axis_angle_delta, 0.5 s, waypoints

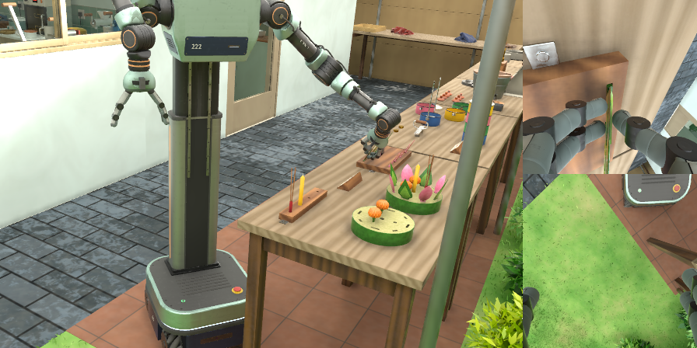R 401 -326 323, 0 0 -100, 0 100 0, 126, tips 0 -75 146, 12 74 147, -12 74 147. L 188 666 62, -59 16 -79, -73 -51 45, 5, tips 0 11 145, 12 -11 147, -12 -11 147. Base. Camera 1879 -623 763, -84 40 -37, 40 91 6

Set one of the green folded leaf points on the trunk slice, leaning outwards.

right position: 0.0 0.0 0.0; rotation: 0.48 -0.87 -0.12 0.1
left position: -0.1 0.1 -0.3; rotation: 0.58 -0.58 -0.57 0.1; gripper: 0.0; thumb: 0.0 -0.7 -0.2; index: 0.0 0.6 -0.1; middle: 0.0 0.6 -0.1
